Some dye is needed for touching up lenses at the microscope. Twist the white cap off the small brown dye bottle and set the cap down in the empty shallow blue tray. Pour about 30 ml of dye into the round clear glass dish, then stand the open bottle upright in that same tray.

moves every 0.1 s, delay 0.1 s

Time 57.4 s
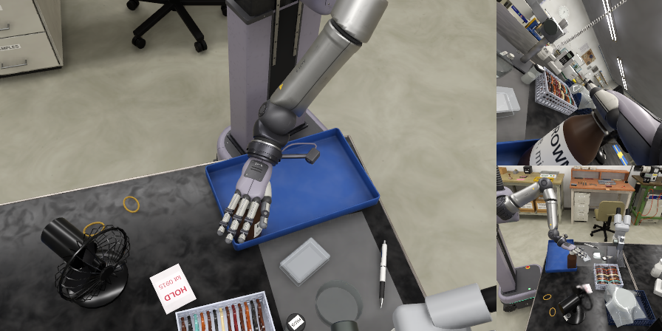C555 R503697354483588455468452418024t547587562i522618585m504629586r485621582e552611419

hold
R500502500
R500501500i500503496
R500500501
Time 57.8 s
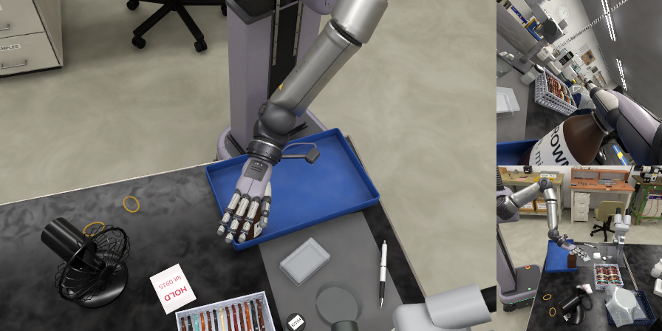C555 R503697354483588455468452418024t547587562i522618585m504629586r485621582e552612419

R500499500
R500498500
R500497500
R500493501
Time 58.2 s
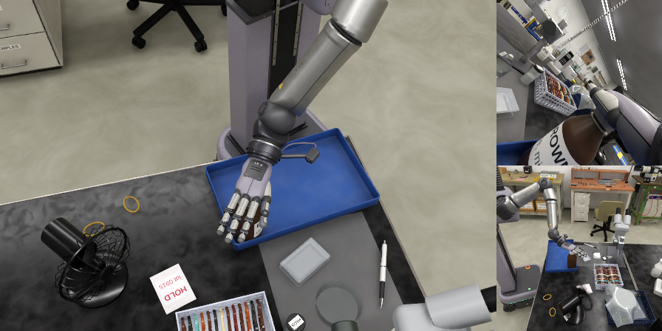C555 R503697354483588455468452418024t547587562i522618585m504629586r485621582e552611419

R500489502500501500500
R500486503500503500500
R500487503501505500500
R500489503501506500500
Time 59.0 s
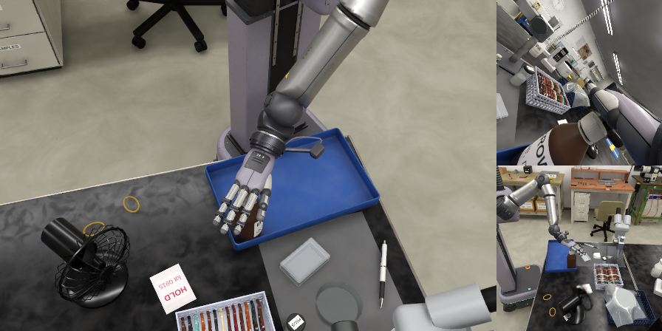C555 R503691355480588458462453421023t547587562i522617586m504629586r485621582e554607423

hold
hold
R501502501
R501506501
R501512501
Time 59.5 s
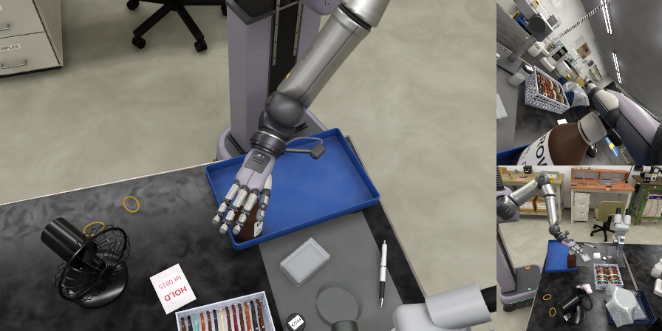C555 R503691355479588458461453421024t547587562i522618585m504629586r485621582e555607423

R501516502
R501517502
R500516502
R501514501499500500500
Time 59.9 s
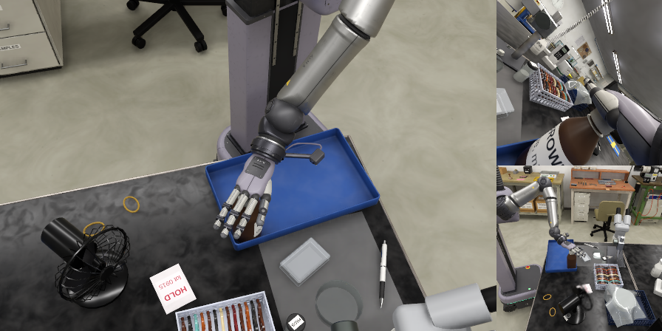C555 R503696355479588458461453421024t547587562i522618585m504629586r485621582e555611421

R501514501499500500500
R500515501499500500500
R500517501
R500518501500498500500i500499500
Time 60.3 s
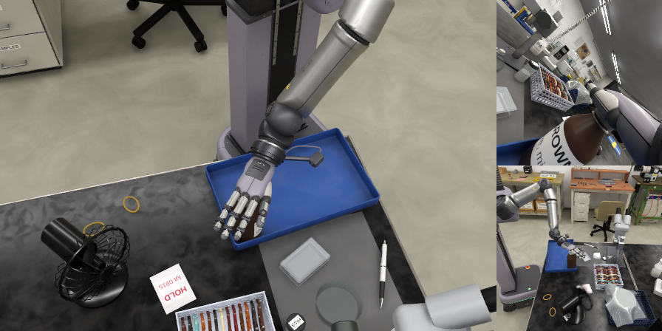C555 R503697355480587456461451422024t547587562i522618585m504629586r485621582e555613420

R501519502500497500500i501502497
R501520501500495501500
R501520501500493501500
R500520501500491501500i500503496
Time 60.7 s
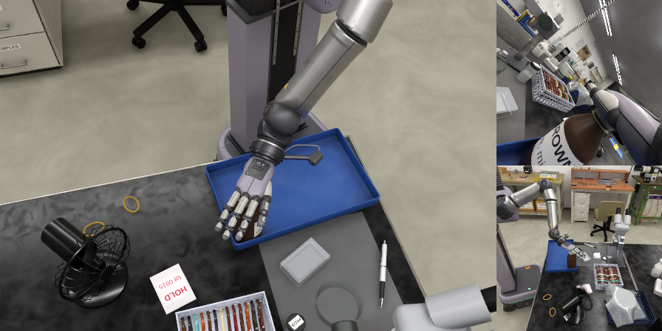C555 R503698355481587455463451421024t547587562i522617585m504629586r485621582e554613419

R501520500500490500500
R501520500500490500500
R501520500500489500500
R500520500500489501500
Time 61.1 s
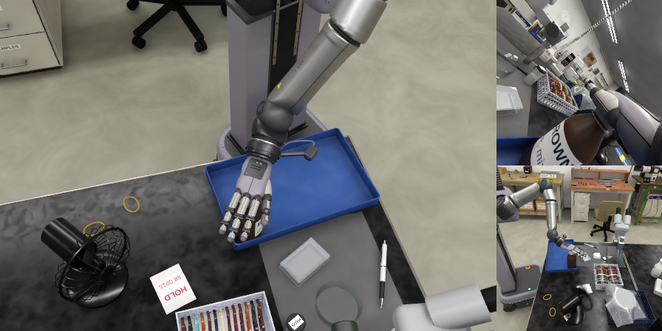C555 R504698355485588454472452417024t547587562i522618585m504629586r485621582e551612417

R500520500500489501500
R501520500500489500500
R501520500500490500500
R501520500500491500500
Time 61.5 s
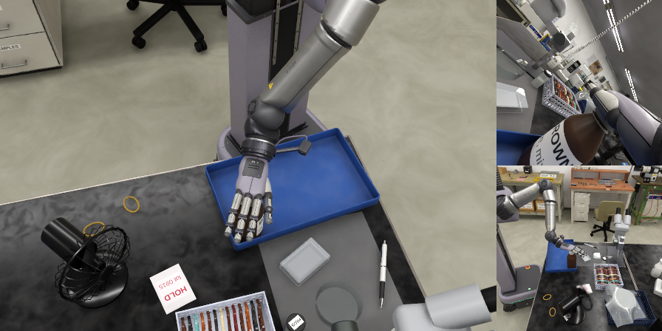C555 R504698355490588453482452414024t547587562i522618585m504629586r485621582e549612416

R501520499500493500500
R500520499500495499500
Ri500499500
Ri500502497
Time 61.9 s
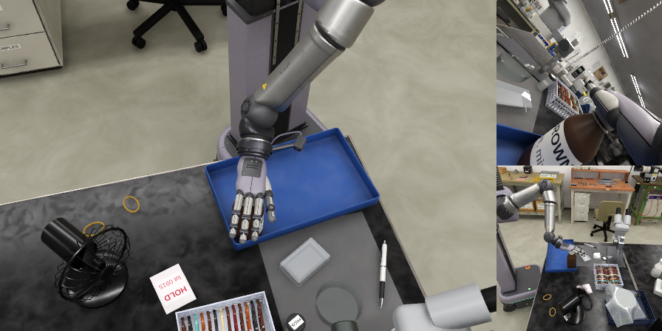C555 R505698355494588452489452413024t547587562i522618584m504629586r485621582e547613414

hold
hold
R499520499501497500500
R500519498501495500500
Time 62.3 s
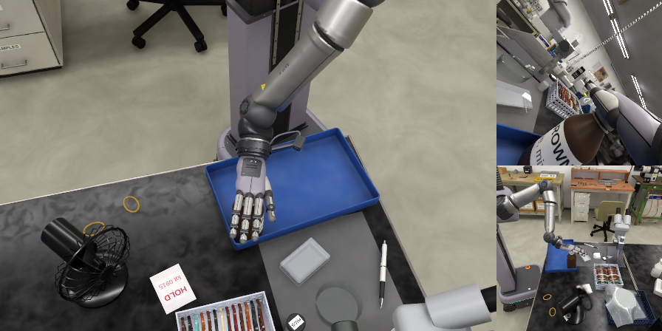C555 R505698355495588452490452413024t547587562i522618585m504629586r485621582e547613414

R500519497501492500500
R500519497501490500500
R499519497501488500500
R500519497501487499500
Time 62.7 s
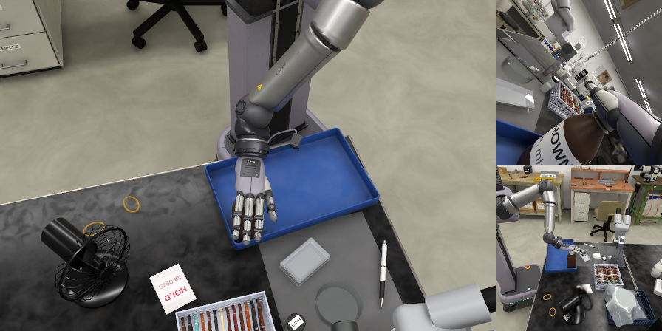C555 R505698355497588452496452412024t547587562i522618585m504629586r485621582e546613413

R500519497500487499500e490520486
R500519497500487499500
R501519497501487500500
R501520497501487500500
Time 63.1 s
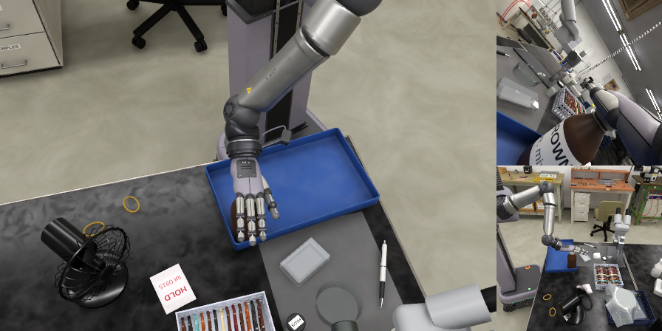C555 R505698355504588452508452413024t547587562i522618585m504629586r485621582e543615411

R502520497501487500500
R502520498501487499500
R502520498501488499500i500499500
R502520498501489499500i501502497
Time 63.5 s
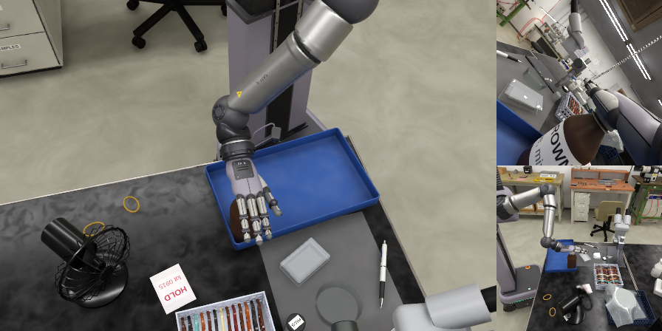C555 R506698355510588453520452415024t547587562i522618584m504629586r485621582e541617409

hold
hold
Ri500503496
hold
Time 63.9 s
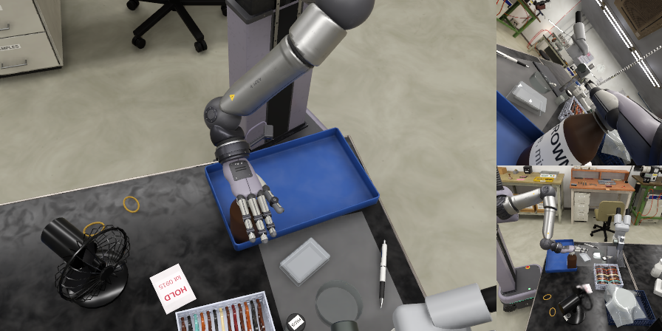C555 R506698356514588454528452417024t547587562i523618585m504629586r485621582e539618408

hold
R502519496502497499500
R503519496501495499500
R503519496501491500500
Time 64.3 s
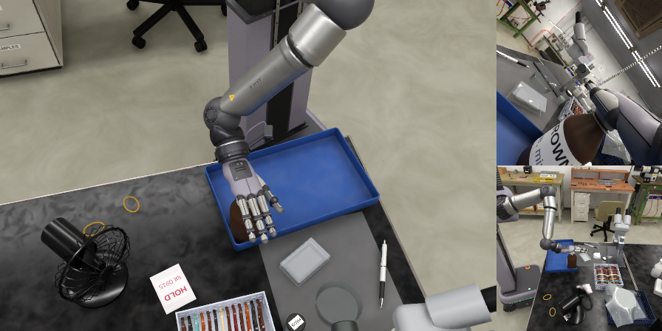C555 R506698356514588454528452417024t547587562i522618585m504629586r485621582e539618407

R503519496501489500500
R503519496502487500500
R503520497502485499500
R503524497501481499500
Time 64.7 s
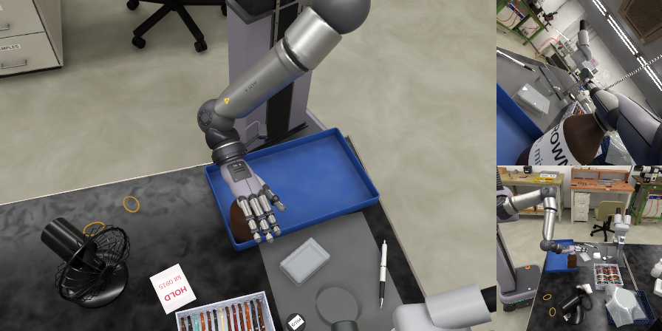C555 R507698356519588456537452420024t547587562i522618585m504629586r485621582e537620406

R503530498501478499500i500499500
R503536499502473500500i500502497
R503540499502470500500
R499505493501503500500
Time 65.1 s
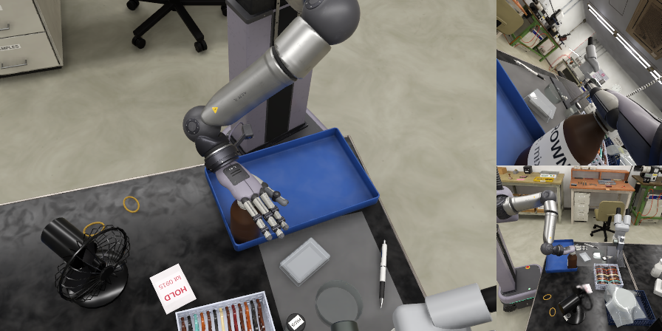C555 R508698356528588460554452431023t547587562i522617586m504629586r485621582e533624403

R498505492501513499500
R501505491
hold
hold
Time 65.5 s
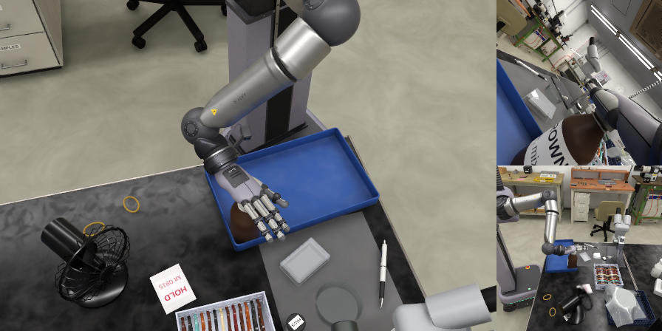C555 R508697355526588461553453429024t547587562i522618585m504629586r485621582e534622404

hold
R500505499
R500502499
R500498500500503499500
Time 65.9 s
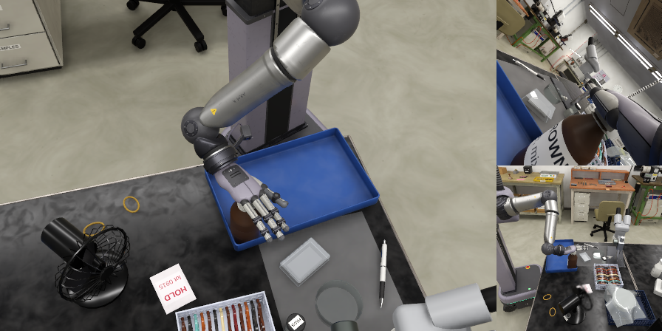C555 R508697355527588460552452429024t547587562i522618585m504629586r485621582e534622404

R499494501500507499500e507493504
R499490502500514499500e512487508
R498488502501522498500e516482512
R498490502501531498500
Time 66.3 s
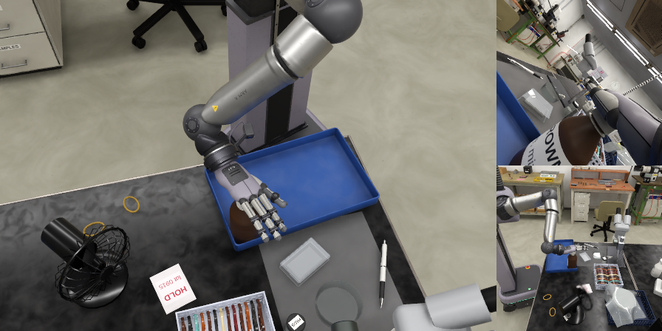C555 R507696355524588459547452426024t547587562i522618585m504629586r485621582e535620405

R496494501501537499500i500499500
R495497500501538500500i501502497
R496498499500534500500
R497499499500526500500
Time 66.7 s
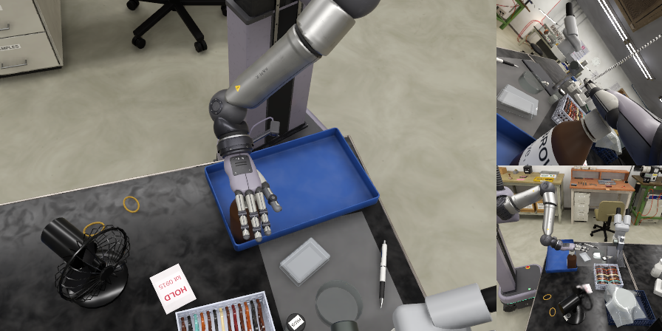C555 R505693355509588453514453413023t547587562i522617586m504629586r485621582e543613412

R498500500500519500500i500503496
R498500500
hold
R500499500500501500500
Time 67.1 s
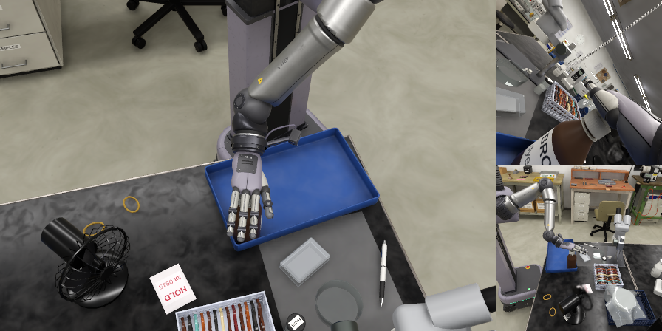C555 R504693354497588453490453412024t547587562i522618585m504629586r485621582e549611416

hold
R501499501
hold
R501502502
R502505502500500501500
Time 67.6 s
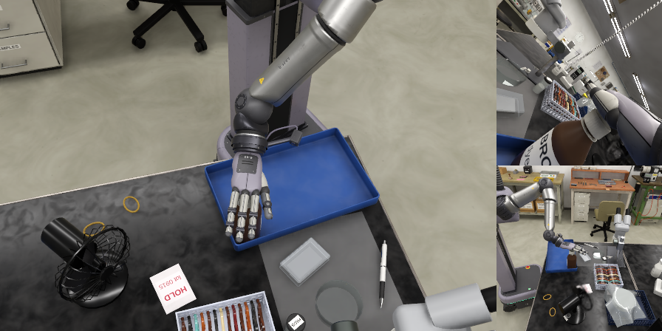C555 R504693354496588453489453412024t547587562i522618585m504629586r485621582e549610417

R502509502500500502500i500499500
R502512502i500502497
R502513501e505515496
R501513500
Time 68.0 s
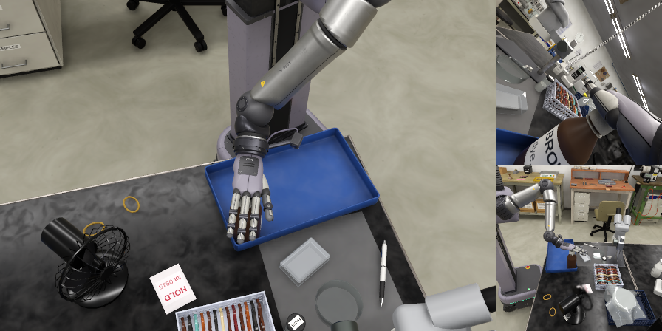C555 R504696354495588453490453412023t547587562i522617586m504629586r485621582e550613416

R501512499
R501514499
R501515498
R501516498
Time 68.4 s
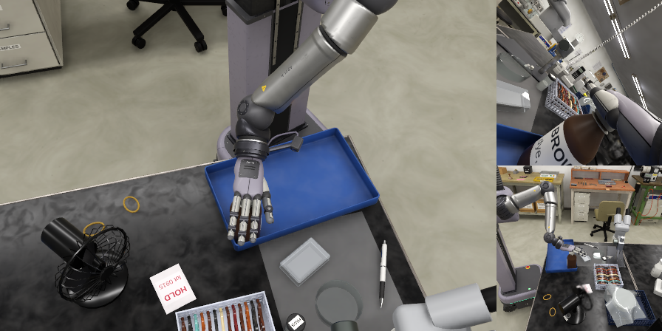C555 R504697354495588452490452413024t547587562i522618585m504629586r485621582e551616415

R502517498501498500500
R502518497501496500500
R503518497501492500500
R503518498501488500500
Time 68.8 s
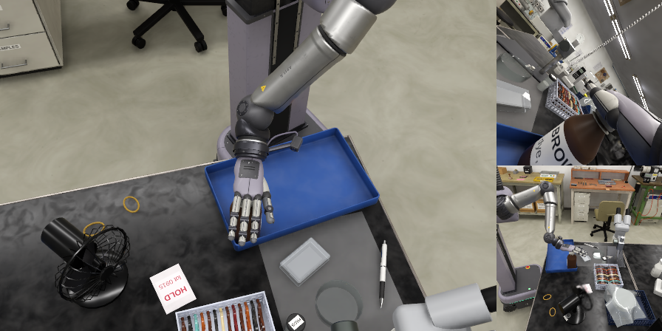C555 R504698354496588452492452413024t547587562i522618585m504629586r485621582e550616414

R503518498501485500500
R504518499501483500500
R504518499500481500500
R504518500500479500500
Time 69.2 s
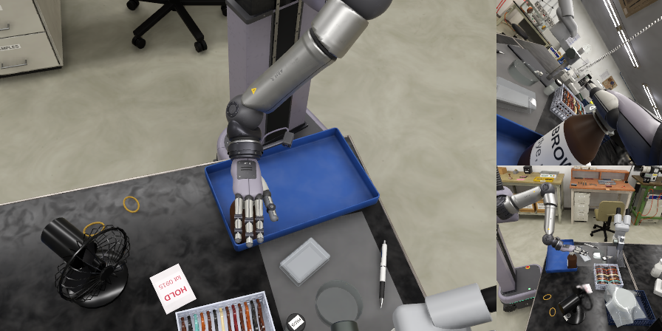C555 R505698354503588452505452412024t547587562i522618585m504629586r485621582e547617412

R504517501500478500500i500499500
R504515502501479500500i500502497
R503513502501483500500
R502512503501487500500i501504495
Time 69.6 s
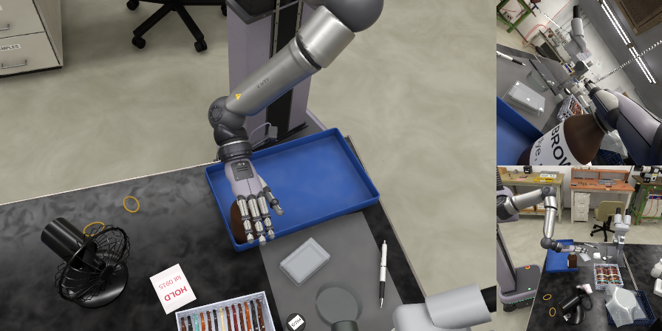C555 R506698355513588454526452416023t547587562i522617586m504629586r485621582e543620408

R501511502500492500500
Re496512495
hold
Ri500499500
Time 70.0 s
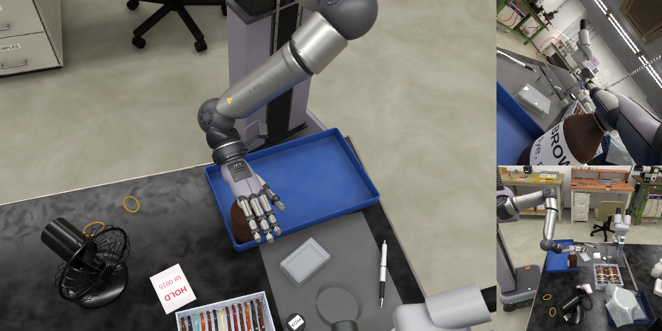C555 R507698356518588457535453419024t547587562i522618585m504629586r485621582e541622407

Ri500502497
hold
R501508501
R501504501
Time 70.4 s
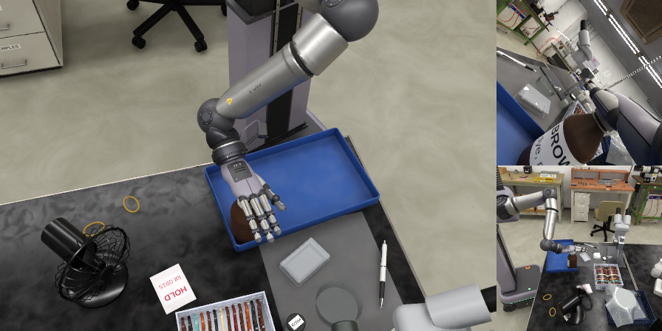C555 R507698356518588457536453419024t547587562i522617585m504629586r485621582e541623407

R501497501
R501490500499502499500
R500485500499509499500
R499482499499519499500
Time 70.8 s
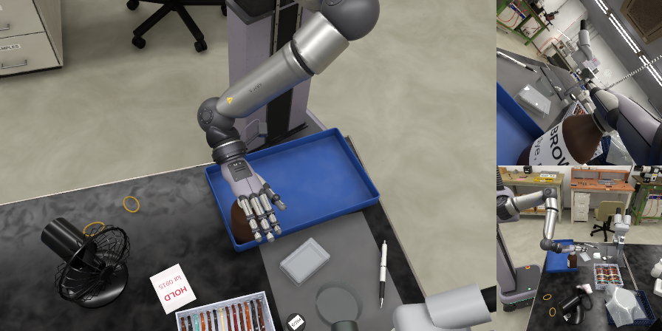C555 R507697356518589457535454419024t547587562i522618585m504629586r485621582e542621408

R497485498499532500500
R495490496499542500500e536484530
R493495496499548501500e538488533
R493498497499548500500e530489530
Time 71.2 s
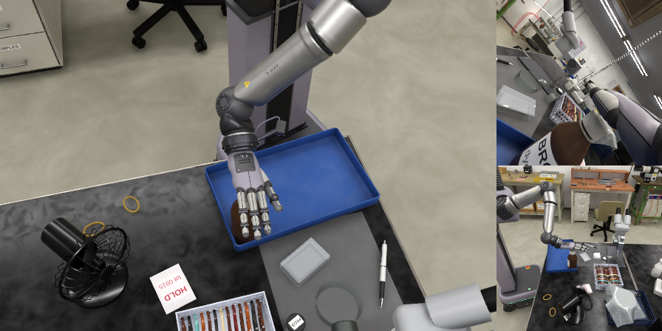C555 R505692355504588453508453412024t547587562i522618585m504629586r485621582e549614415

R495500499500540500500e519490522
R497501501501529499500i500499500e512494515
R499501501501516500500i500502497
R500500501
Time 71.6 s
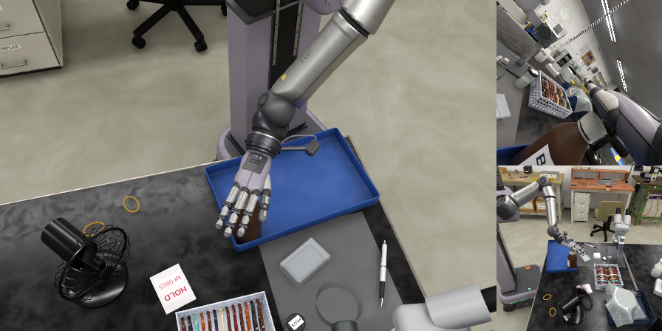C555 R503691354482588456466452419024t547587562i522618585m504629586r485621582e557611423

hold
hold
hold
R500502501e496499497
R501506501e494500494
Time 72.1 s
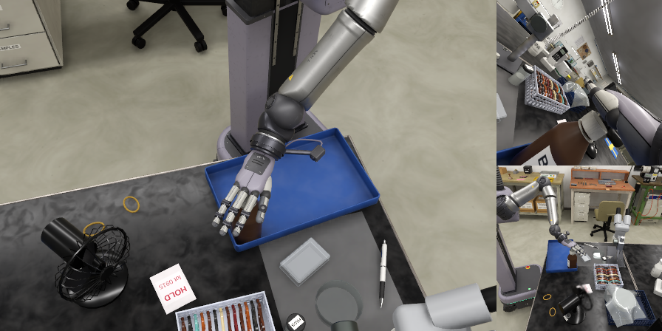C555 R502692354479588458461453421024t547587562i522618585m504629586r485621582e558611424

R501511501e492502491
R502515500
R501516500
R501515500
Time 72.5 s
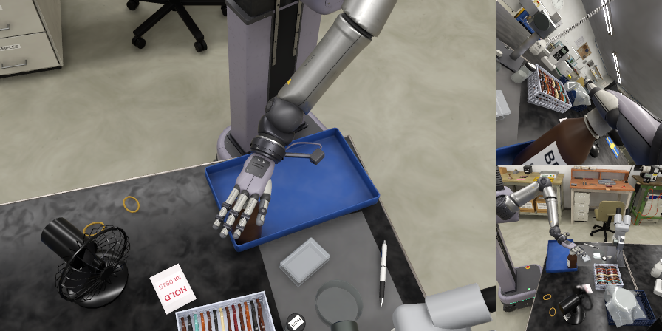C555 R502695354479588458461453421024t547587562i522618585m504629586r485621582e557612422

R500513500
R500513500
R500515499
R500517499
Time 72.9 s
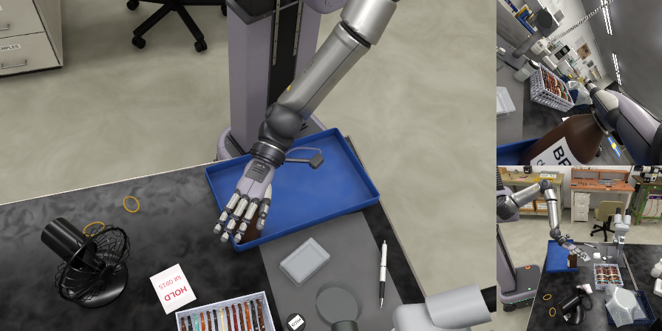C555 R503697353479588457461452421024t547587562i522618585m504629586r485621582e556614420

R500517498501498500500
R500518498501496500500i500499500
R501518497501491500500i500502497
R502519497501486500500
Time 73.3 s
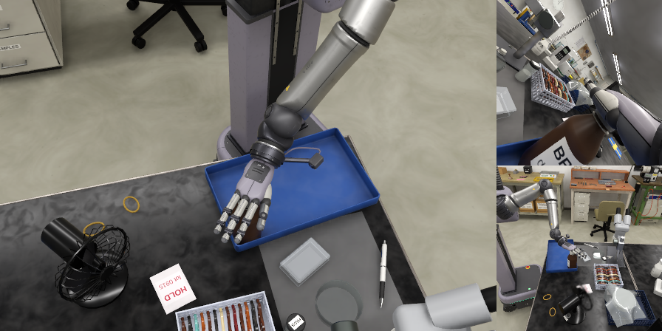C555 R503698353480588456463452421024t547587562i522618585m504629586r485621582e555614419

R503519497501479500500
R505520497501472501500
R507530497501465501500
R508539497501459500500
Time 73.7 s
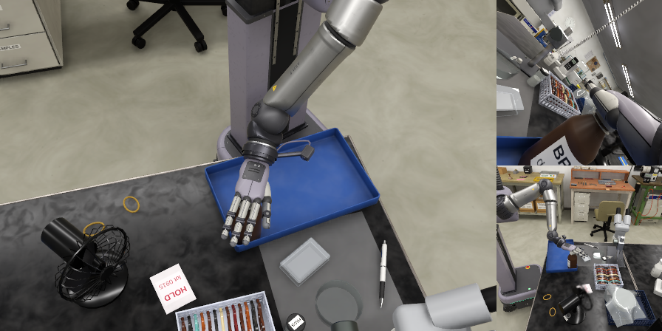C555 R504698353489588453480452415024t547587562i522618585m504629586r485621582e549613415

R508541499502453500500e467548467
R499505494501501500500e501499501
R498506492501511500500e506494506
R499506491e508492507
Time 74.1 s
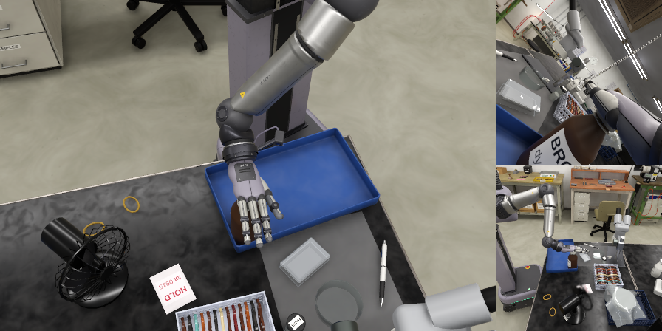C555 R506698354506588452516452414024t547587562i522618585m504629586r485621582e542617409

hold
hold
R499507499
hold
